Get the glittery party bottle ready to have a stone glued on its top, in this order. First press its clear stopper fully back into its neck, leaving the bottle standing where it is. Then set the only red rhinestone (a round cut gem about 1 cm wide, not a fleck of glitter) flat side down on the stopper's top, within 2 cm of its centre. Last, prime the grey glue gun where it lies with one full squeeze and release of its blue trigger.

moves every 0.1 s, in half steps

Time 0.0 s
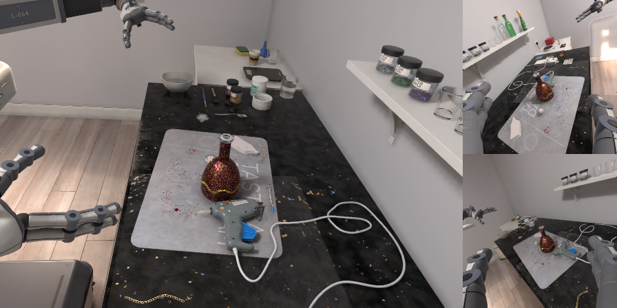C535 R451582341550517585581525448126t500425646i512574647m488574647e404571308 L444582522555528422419539456126t500575645i512426647m488426647e395566550

R500498500 L500498500t500499500i500501500m500501500
L509510492502494506500t500491500i500509500m500509500
L522530479504486514500t500488500i500512500m500512500
R497498499 L533544470506478520500t500489500i500511500m500511500
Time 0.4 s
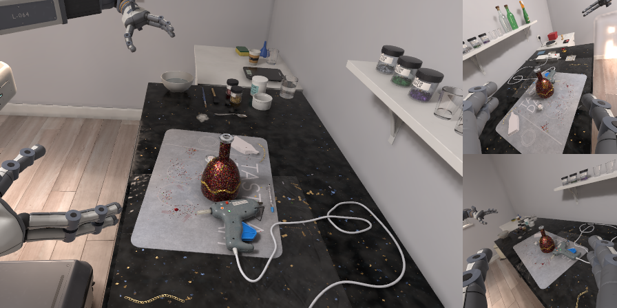C535 R451582341550517585581525448126t500425646i512574647m488574647e404571308 L447586519558533426419534452112t500565646i512436647m488436647e396566547

L540550465506476525500t500492500i500511500m500511500
L541552464507474526500t500493500i500511500m500511500
L541552464507474526500t500494500i500511500m500511500
L540552463507474526500t500494500i500511500m500511500
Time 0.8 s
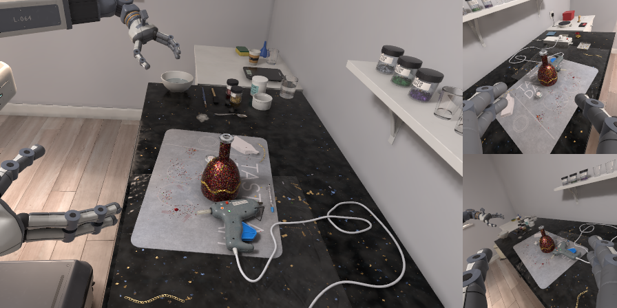C535 R451582341550517585581525448126t500425646i512574647m488574647e404571308 L457598512563548439424522438090t500556646i512449647m488449647e399569533

L543552463506474525500t500494500i500511500m500511500
L543552463506474525500t500493500i500504500m500504500
L541552464507474526500t500492500i500504500m500504500
L540552463507474526500t500491500i500503500m500503500
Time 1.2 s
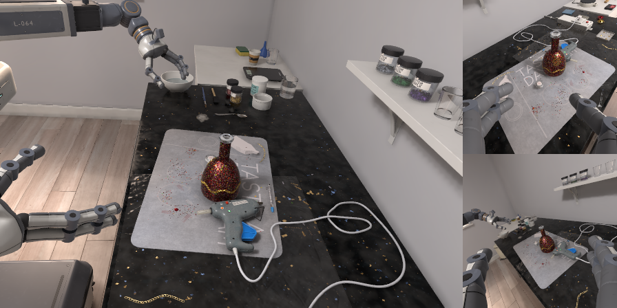C535 R451582341550517585581525448126t500425646i512574647m488574647e404571308 L466611504563563454434511426074t500548646i512457647m488457647e406571520

L541550464507474526500t500497500i500505500m500505500
L543550463507474526500t500481497i500518497m500518497
L543552463506474525500t500498500i500501500m500501500
L543554463506474525500t500493499i500502500m500502500
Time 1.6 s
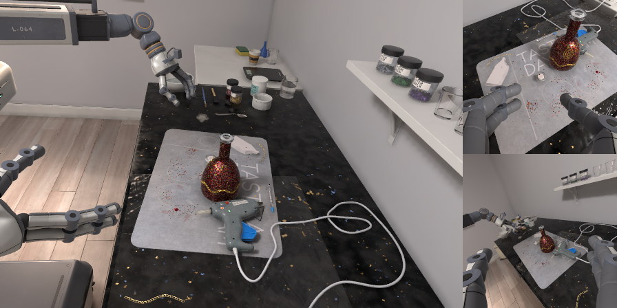C535 R451582341550517585581525448126t500425646i512574647m488574647e404571308 L475623497557576469448504415055t500538645i512465646m488465646e416574507

L542552466507474526500t500506501i500492501m500492501
L544552465507474526500t500504500
L544552465507474526500
L541552464506474525500
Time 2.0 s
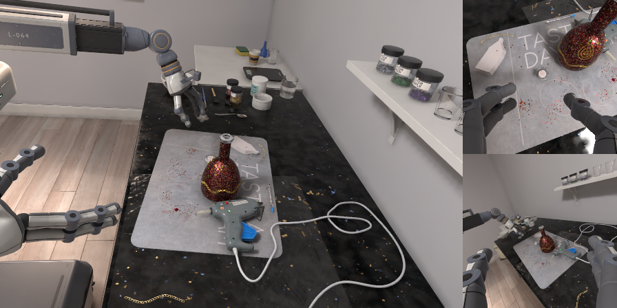C535 R451582341550517585581525448126t500425646i512574647m488574647e404571308 L485635489545588483465500406065t500542646i512460647m488460647e431578494

L541550464506474525500
L537546469506474525500
L530538476507474526500
L529542482505480518500
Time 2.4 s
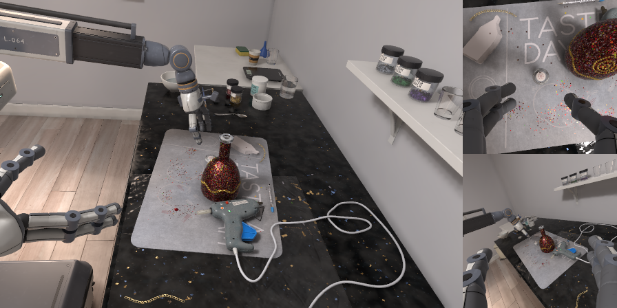C535 R451582341550517585581525448126t500425646i512574647m488574647e404571308 L492645483531595495483500401065t500542645i512460647m488460647e447583484

L530554483501490509500
L526560486
L519556493
L511538498
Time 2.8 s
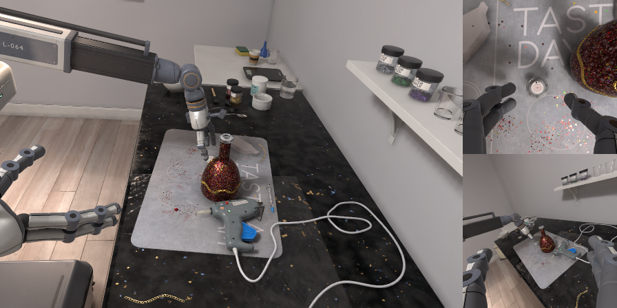C535 R451582341550517585581525448126t500425646i512574647m488574647e404571308 L497658481528596496486500401065t500542645i512460647m488460647e455593481

hold
hold
hold
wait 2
L498494501
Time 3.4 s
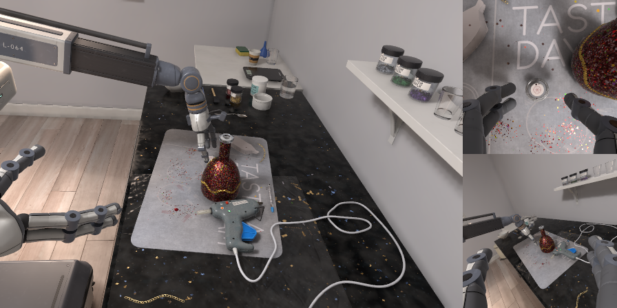C535 R451582341550517585581525448126t500425646i512574647m488574647e404571308 L498658481529596496485500401065t500542645i512460647m488460647e455595481

hold
hold
L498500501t500499500i500501500m500501500
L504514502t500495500i500505500m500505500
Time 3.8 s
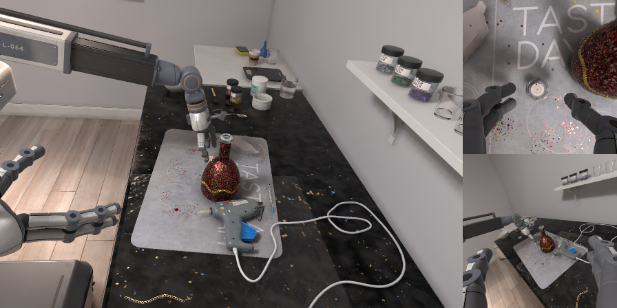C535 R451582341550517585581525448126t500425646i512574647m488574647e404571308 L497658481529596496485500401065t500542645i512460647m488460647e455595481

L508530502
L511532502t500495500i500505500m500505500
L508522502t500495500i500505500m500505500
L503512501t500495500i500505500m500505500
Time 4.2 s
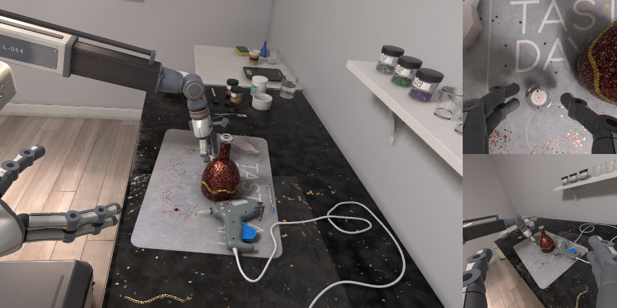C535 R451582341550517585581525448126t500425646i512574647m488574647e404571308 L500664481529596495485500401054t500536646i512465647m488465647e458600481

Lt500495500i500505500m500505500
Lt500495500i500505500m500505500
L498496501t500495500i500505500m500505500
Lt500495500i500505500m500505500
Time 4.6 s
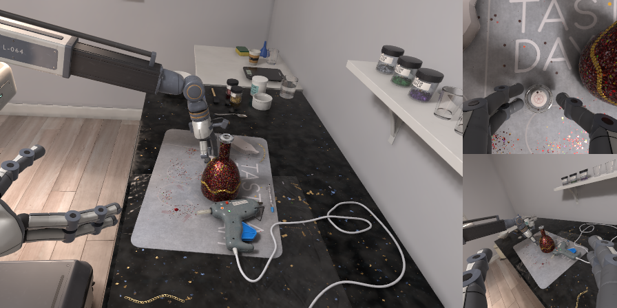C535 R451582341550517585581525448126t500425646i512574647m488574647e404571308 L500665481529596496485500401042t500530646i512471647m488471647e458601481

Lt500495500i500505500m500505500
Lt500495500i500505500m500505500
Lt500495500i500505500m500505500
Lt500499500i500502500m500501500
Lt500496499i500503499m500503499
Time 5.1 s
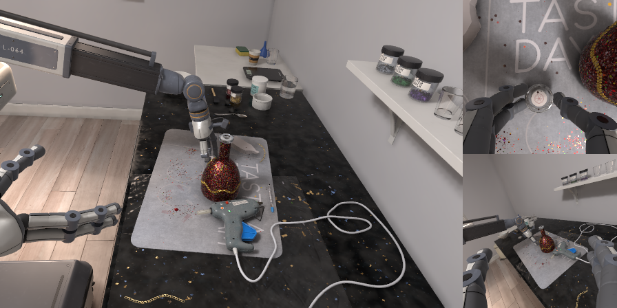C535 R451582341550517585581525448126t500425646i512574647m488574647e404571308 L500665481529596496485500401033t500526646i512476647m488476647e458600481

Lt500491497i500506498m500506498
Lt500488496i500508497m500509497
hold
Lt500488497i500508498m500509498
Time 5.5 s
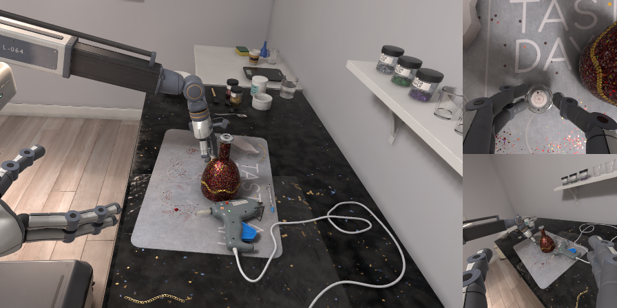C535 R451582341550517585581525448126t500425646i512574647m488574647e404571308 L500665481529596496485500401031t500525645i512477646m488476646e458600481

L498492501
L498468501
L499438498
L497414488
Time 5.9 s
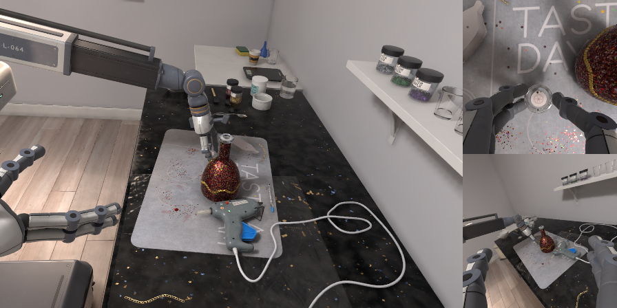C535 R451582341550517585581525448126t500425646i512574647m488574647e404571308 L500659481529596496485500401030t500524646i512477646m488476647e458595481

L498402475
L499398465500498500500
L497400459500496500500
L496402453500496500500
